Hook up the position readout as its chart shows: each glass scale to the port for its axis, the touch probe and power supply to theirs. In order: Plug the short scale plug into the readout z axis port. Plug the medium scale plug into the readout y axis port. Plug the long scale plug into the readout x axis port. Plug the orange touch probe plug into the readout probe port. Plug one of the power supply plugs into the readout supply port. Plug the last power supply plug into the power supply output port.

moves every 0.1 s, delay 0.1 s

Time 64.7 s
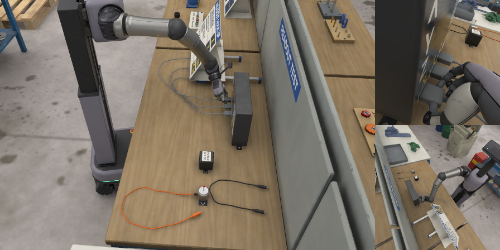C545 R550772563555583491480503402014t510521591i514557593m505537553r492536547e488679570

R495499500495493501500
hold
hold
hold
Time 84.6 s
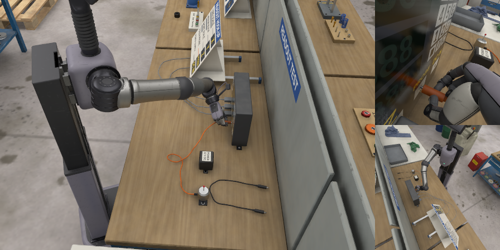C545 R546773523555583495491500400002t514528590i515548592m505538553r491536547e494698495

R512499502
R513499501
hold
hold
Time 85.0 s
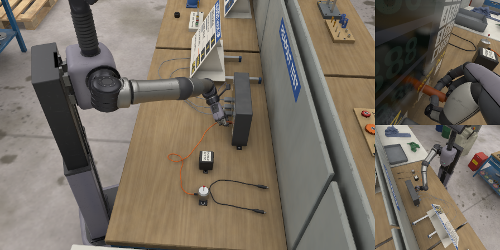C545 R547773523557582496492500400002t513529589i515548592m505538552r491537547e494698495

R509499501
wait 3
R505499502
R502499502
R499499502
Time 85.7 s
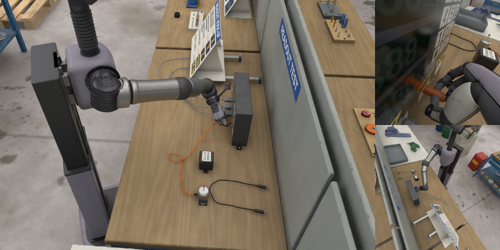C545 R547773523557582496492500400002t513529589i515549592m505538552r491537547e494698495

R497499502
R495499502
R494499503
hold
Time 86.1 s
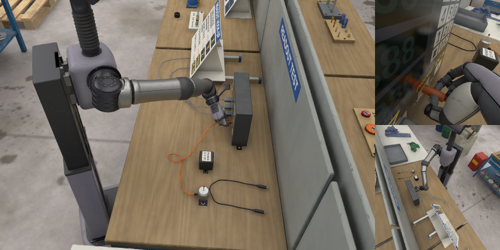C545 R547773523558582496492500400002t514529590i515548592m505538552r491537547e495698494

hold
hold
R498499502
R500499502t501514492i503485490
R501499502t500505498i501494498
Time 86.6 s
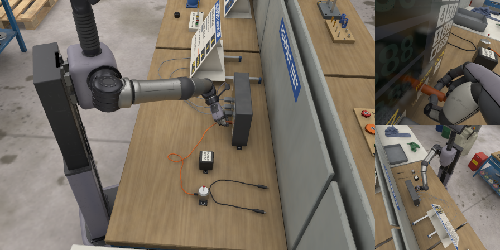C545 R547773523557582496492500400002t515529590i515548592m505538552r491537547e495698494

Rt500499500i500501500
Rt500497500i500502500
Rt501496500i500503499
Rt501495501i500503499
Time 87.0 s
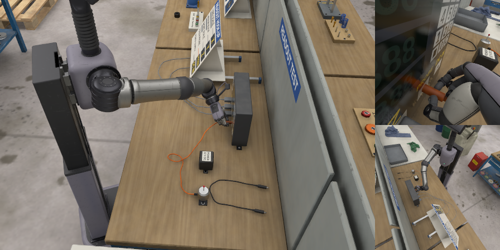C545 R547773523557582496493500400006t514527590i515551593m505538552r491537547e494698494

Rt500496500i499506499m500499504r500499503
Ri499506499m500500505r501498505
Ri499504500m500501506r501498506
Ri500501500m500500505r500498506
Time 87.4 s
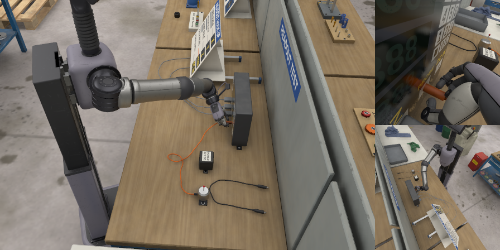C545 R547773524557582496493500400012t515523590i514558592m505537557r492535551e494698495

R499498500i500499500m500500504r500499505
R497496500m500499504r500500505
R495492500
R489484501
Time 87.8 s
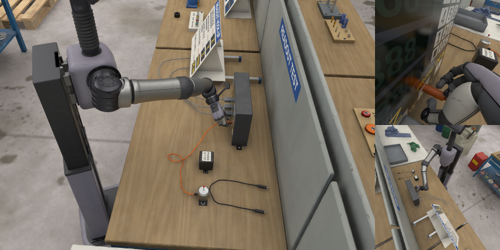C545 R547772524557582496493500400012t514523590i514557592m505537562r492534557e495697494

R482476501r500500499
R474469496
R470468487t500498501i500501500r500500498
R473470469
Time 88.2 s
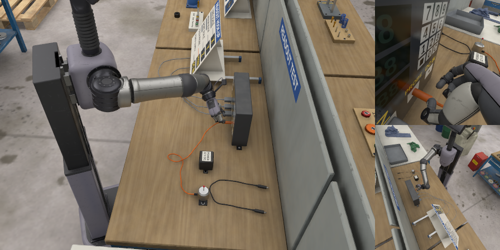C545 R542765523557582496493500400012t514523590i514557592m505537562r492534556e497692491

R478475451
R485479435499501500500
R490483425e510476431
R496487421
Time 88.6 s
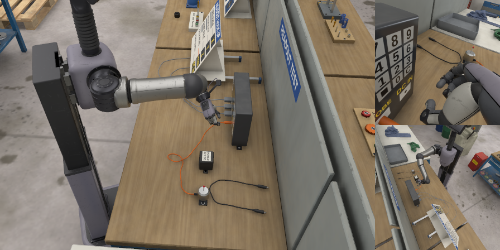C545 R535757506558581496493500400014t514521591i514558592m505537562r492534556e503680473

R502492422500501500500
R515499426
R527506431
R539512435500501500500
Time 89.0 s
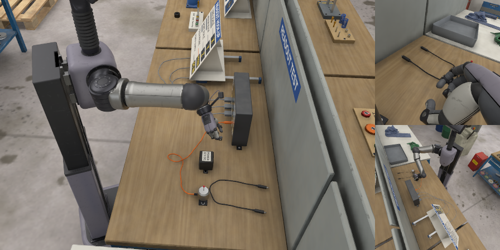C545 R537756485558581496492500400014t514521591i514558592m505537562r492534556e502676457

R547515438
R551517439499501499500
R552518439
R551519440
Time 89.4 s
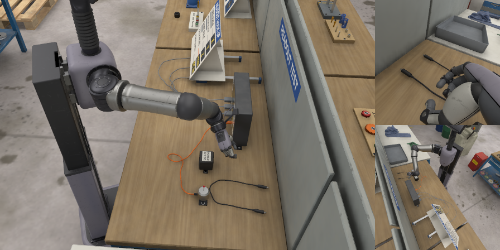C545 R553761463558581495491500400014t514521591i514558592m505537562r492534556e500677444

R549520443
R541522452500500499500
R532524464
R519523478
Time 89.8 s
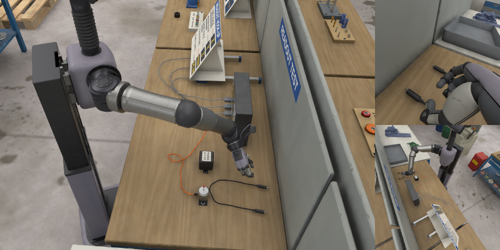C545 R567768447558581494491500400014t514521591i514558592m505537562r492534556e499683442

R510519490
hold
R500505500
hold
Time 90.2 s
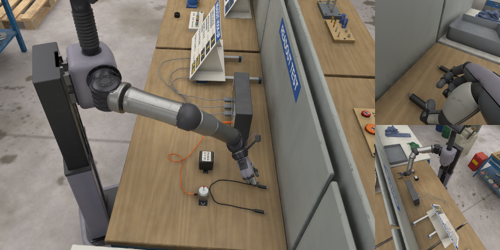C545 R570773444558581495491500400014t514521591i514558592m505537562r492534556e499687444

hold
hold
R502503500500501500500
R505507500
R511515500
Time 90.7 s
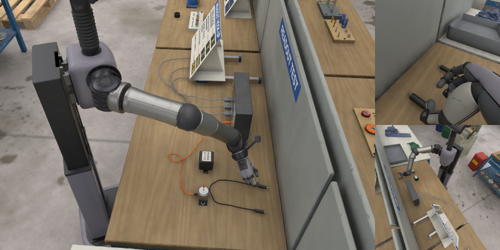C545 R570774444559581494490500400014t514521591i514558592m505537562r492534556e500688445

R514520500500501500500
R513524501500501500500
R509523501
R504518500
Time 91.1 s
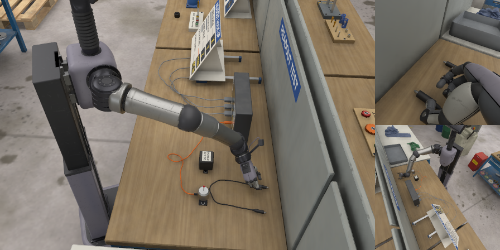C545 R574780444558581494489500401014t514521591i514558592m505537562r492534556e500696451

R501512500
R500506500
hold
hold
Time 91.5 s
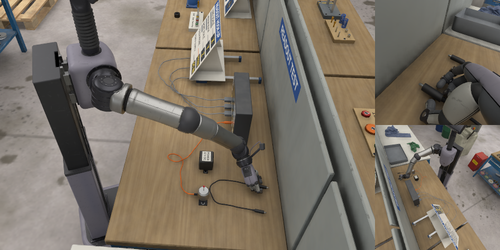C545 R575784443558581494489500401014t514521591i514558592m505537562r492534556e499700454

R499500501t500505500i500496500
Ri500495500
hold
Ri501495500
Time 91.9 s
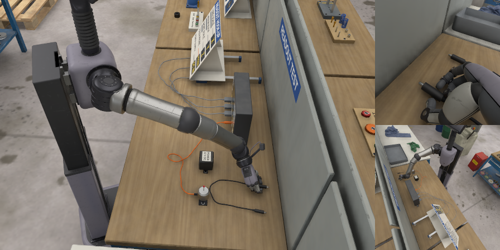C545 R575785443558581494489500401008t514525591i515554592m505537562r492534555e499700454

Rt500501500i501495500
Rt500501500i501495500
Rt500502500i500495500
Rt500499499i500499499
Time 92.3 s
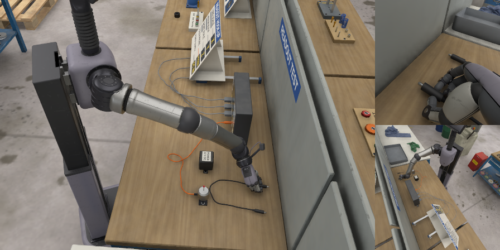C545 R575785444558581494489500401005t514526591i515550592m505537562r492534555e499700454

Rt500502498i500496498m500500499r500500499
Rt501506497i501494497m500500497r500500497
Rt501508497i501493497
Rm500500497
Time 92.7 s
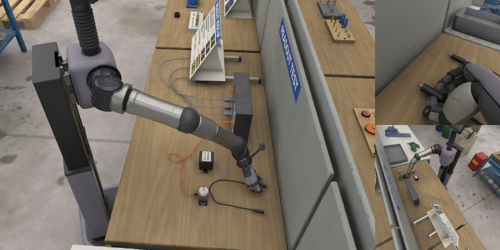C545 R575785444558581494489500401004t514526590i515548591m505537561r492534554e499700454

Ri501494497m500500497r500500498
Rr500500498
Ri501493497m500500497r500500498
hold
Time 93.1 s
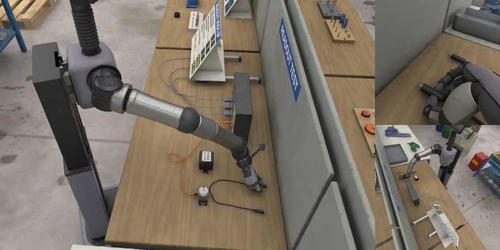C545 R575785444558581494489500401003t515527590i515548592m505537557r492534551e499700454

Rm500500497r500500498
R499498500
R499494500
R499489500m500501498r500501498
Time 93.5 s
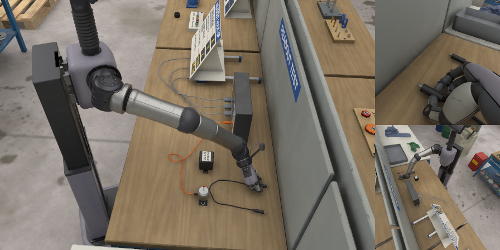C545 R575785444558581494489500401003t515527590i515547592m506537554r492534549e499700454

R498480501
R497471503
R490467509e502471479
R480466516r500501499e501469478
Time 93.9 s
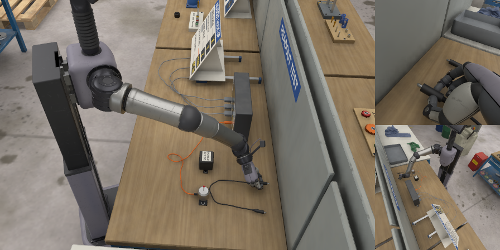C545 R575779444558581494489500401003t515527590i515547592m506538553r492535548e500695451

R467470527
R457473537500500501500
R450476543
R447478546
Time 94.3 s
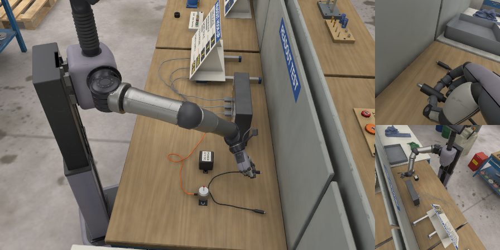C545 R563769454558581494489500401003t515527590i515547592m506538552r492536547e500684445

R445479547500499501500
R445480547
R446481548
R449485550499500501500
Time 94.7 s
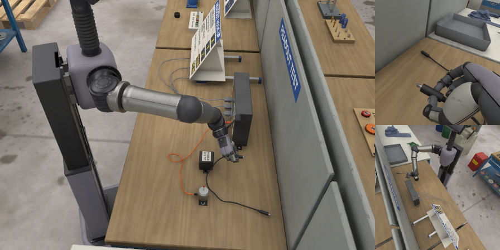C545 R549764466557582495490500401003t515527590i515547592m506538552r492536547e500679445

R456492554499500502500
R464501559
R471509564
R476515567500499501500
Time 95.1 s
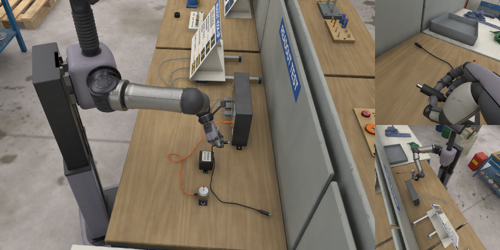C545 R535762485556582494490499400003t514527590i515547592m506538552r492536547e503679458

R481518565
R488519560501499501500
R501519546
R513519531501500502500
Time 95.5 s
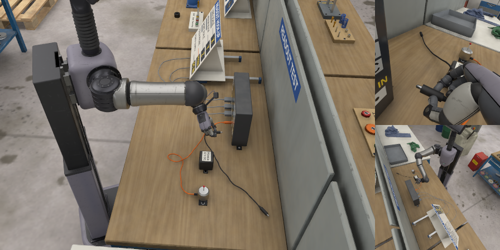C545 R531768504556583494491499400003t514527590i515547592m506538552r492536547e502687474

R522516516
R525513507
R521508502500499500500
R515504500
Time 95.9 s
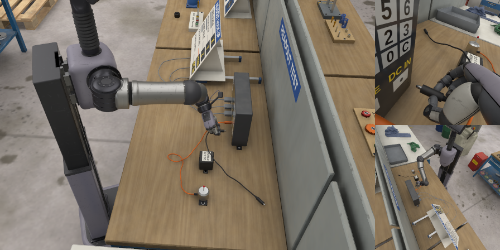C545 R538773508554584495491500400003t514527590i515547592m506538552r492536547e501691480

R508501500
hold
R501499500
hold
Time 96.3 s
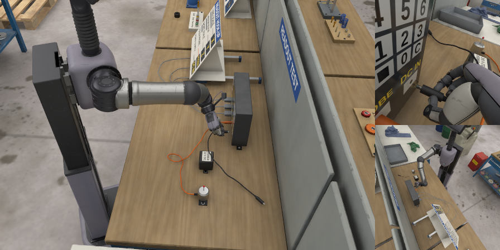C545 R541773508555584495491500400003t514527590i515547592m506538552r492536547e501692480

hold
R501499500500502500500
R503498500500503501500
R504498500500505502500
R505498500501505502500
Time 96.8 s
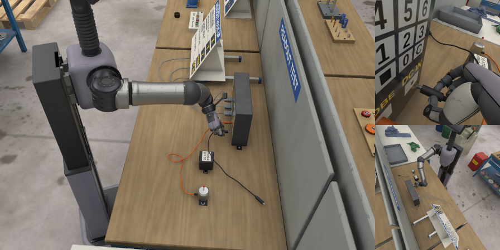C545 R541773508554584494489499401003t514527590i515547592m506538552r492536547e501692480

R505498500
R506498500500502500500
R505499500
R505499500
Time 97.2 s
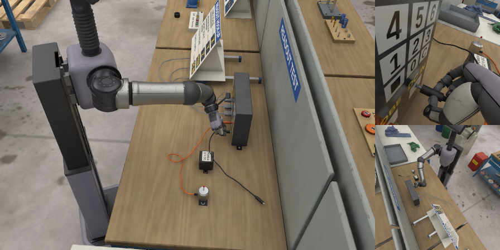C545 R543773508553585492486500401003t514527590i515547592m506538552r492536547e500693481

hold
hold
hold
hold
R504499501500498499500t503511495i502489493m500500501r500500501
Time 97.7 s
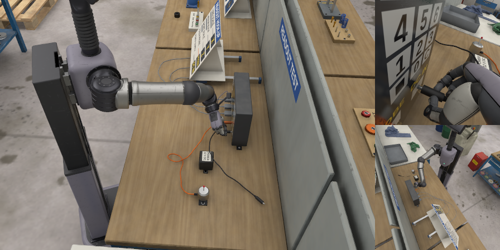C545 R544773508553585492486500401003t513527590i515548592m506538552r492536547e500693481

R506499502500497498500t504517491i504484488
R508499502500495497500t504519490i504482487
R509499502500495496500
R510499502500495496500t504518490r500500499
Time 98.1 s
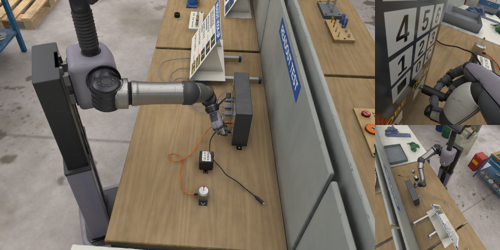C545 R544773508554584494489500401002t513528590i515548592m505538553r492536548e500693481

R511499502m500500499
R512499502
R513499502500498498500
hold
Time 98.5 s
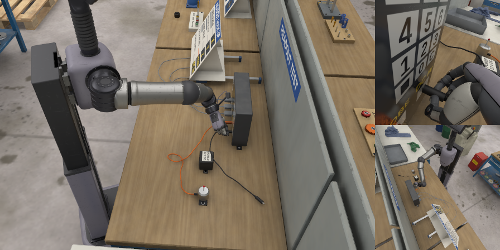C545 R546773508557582495492500400002t513529589i515548592m506538553r492536547e500693481

R509498502500499499500
hold
hold
hold
R506499502
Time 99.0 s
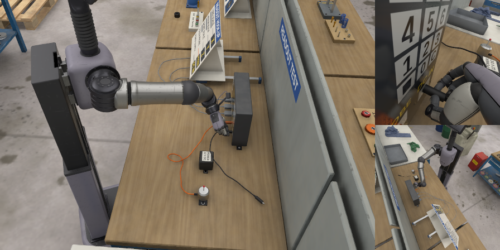C545 R546773508557582496492500400001t513529589i515548592m506538552r492536547e500693481

R503499502
R500499502
R497499502
R496499503
R495498503
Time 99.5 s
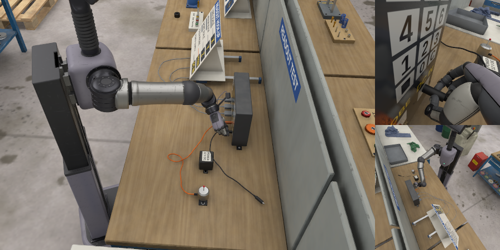C545 R546773508557582496492500400002t514529589i515548592m506538552r492536547e500692481

R495498503
hold
hold
hold
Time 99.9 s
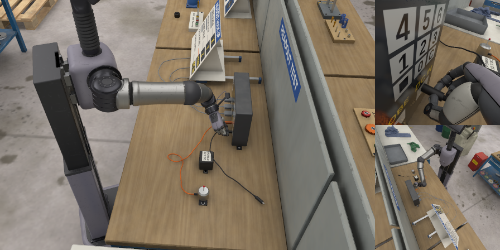C545 R545773508557582496492500400002t515529590i515548592m506538552r492536546e500692481

R499498502
R501498502t502518490
R502499502t501513493i503487491m500500502r500500502
Rt500502498i500498497m500500505r500499504
